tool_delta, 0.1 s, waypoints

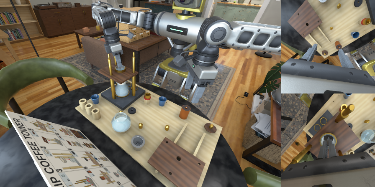R -99 317 616, 16 99 6, 36 0 -93, 6. L 197 291 365, 0 100 0, -3 0 100, 70. Base. Camera 1296, 2 64 77, 100 -4 0

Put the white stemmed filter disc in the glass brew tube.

R500500501499500500515 L495508514500500499500 B500500500
